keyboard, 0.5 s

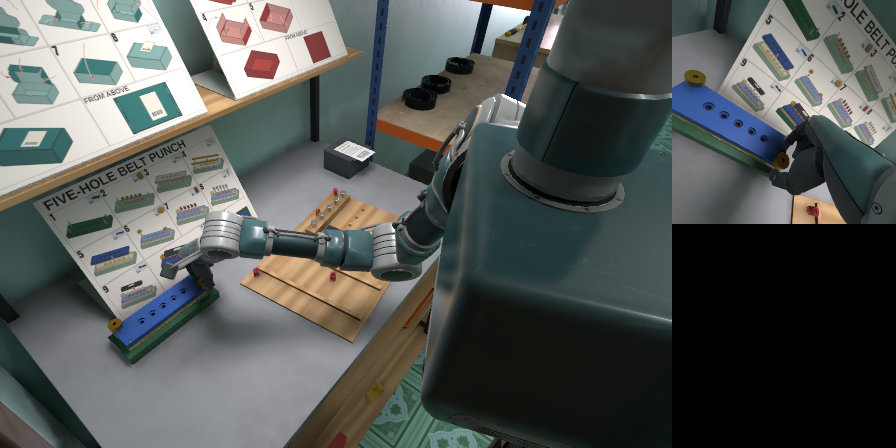R -276 669 565, -1 100 0, -75 -1 66, 20, tips 15 22 125, 15 72 125, 7 43 74, -10 41 66, -22 40 59. Base. Camera 736, 2 66 75, 100 -3 0

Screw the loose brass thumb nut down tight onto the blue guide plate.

> d1 f1 w2 e1 x20 thumb -1 2 0 index 0 -9 -1
